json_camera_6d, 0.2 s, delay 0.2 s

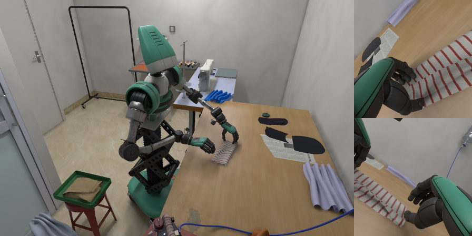R 211 204 1358, 65 74 18, 69 -46 -56, 22, tips 15 28 124, 21 65 126, 4 65 126, -12 66 121, -27 67 109. L 360 159 1507, 6 88 48, -86 -20 47, 46, tips 15 -16 124, 21 -77 125, 4 -78 125, -13 -78 121, -28 -79 110. Base. Camera 1731, -1 -86 -51
{"right": {"position": [0.211, 0.204, 1.358], "rotation": [0.335, -0.489, 0.805, 0.685, -0.460, -0.565], "gripper": 0.022, "thumb": [0.015, 0.028, 0.124], "index": [0.021, 0.065, 0.126], "middle": [0.004, 0.065, 0.126], "ring": [-0.012, 0.066, 0.121], "little": [-0.027, 0.067, 0.109]}, "left": {"position": [0.360, 0.159, 1.507], "rotation": [-0.510, 0.437, -0.741, -0.858, -0.199, 0.473], "gripper": 0.046, "thumb": [0.015, -0.016, 0.124], "index": [0.021, -0.077, 0.125], "middle": [0.004, -0.078, 0.125], "ring": [-0.013, -0.078, 0.121], "little": [-0.028, -0.079, 0.110]}, "base": [0.000, 0.000, 0.000]}

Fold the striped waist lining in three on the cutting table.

{"right": {"position": [0.211, 0.204, 1.358], "rotation": [0.335, -0.489, 0.805, 0.684, -0.462, -0.565], "gripper": 0.022, "thumb": [0.015, 0.028, 0.125], "index": [0.021, 0.065, 0.126], "middle": [0.004, 0.065, 0.126], "ring": [-0.013, 0.065, 0.121], "little": [-0.028, 0.067, 0.110]}, "left": {"position": [0.360, 0.162, 1.509], "rotation": [-0.510, 0.436, -0.741, -0.858, -0.198, 0.474], "gripper": 0.046, "thumb": [0.015, -0.016, 0.124], "index": [0.021, -0.077, 0.125], "middle": [0.004, -0.078, 0.125], "ring": [-0.013, -0.078, 0.121], "little": [-0.028, -0.080, 0.109]}, "base": [0.000, 0.000, 0.000]}
